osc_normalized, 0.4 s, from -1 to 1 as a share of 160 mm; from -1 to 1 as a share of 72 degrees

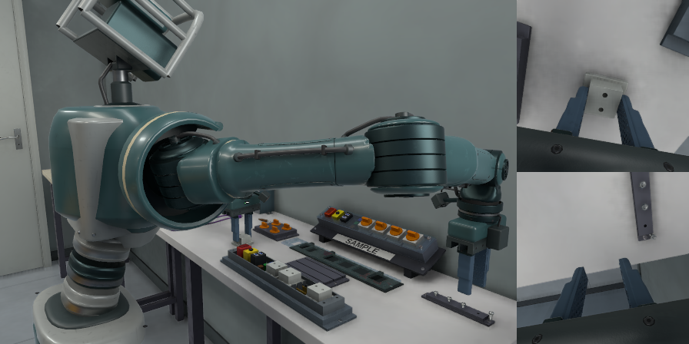R 488 -448 957, 0 0 -100, 100 0 0, 40. L 415 196 878, 1 0 -100, -99 -12 0, 36. Base. Camera -203 -780 1288, 56 81 -18, 82 -57 -1

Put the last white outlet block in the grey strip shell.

[0.000, 0.000, 0.000, 0.000, 0.000, 0.000, 0.28, 0.001, -0.009, 0.057, 0.000, 0.000, 0.000, 1.00, 0.000, 0.000, 0.000]
